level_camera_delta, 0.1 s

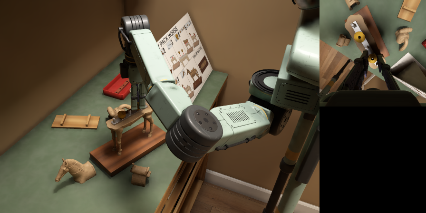R -58 600 821, 0 100 0, -26 0 97, 23. Base. Camera 792, 1 60 80, 100 -2 0

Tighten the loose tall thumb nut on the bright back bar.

R502501501501559500491 B500500500
